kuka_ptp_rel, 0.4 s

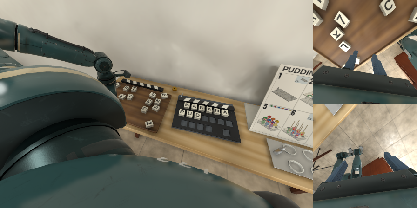R joints 89 78 -66 132 -74 106 -124, 307 -300 246, 0 1 -100, 0 -100 -1, 110. L joints 35 115 -67 123 93 -57 -18, 233 486 77, -2 0 -100, -49 -87 1, 42. Torso joints 431. Base. Head 45 47. Camera 85 56 508, 48 48 -73, 70 -71 0

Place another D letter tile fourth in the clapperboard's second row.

R: PTP_REL {A1 -0.02, A2 0.06, A3 0.00, A4 0.00, A5 -0.01, A6 -0.03, A7 -0.07}
L: PTP_REL {A1 -0.31, A2 2.41, A3 -8.39, A4 -4.92, A5 2.61, A6 7.23, A7 -6.43}
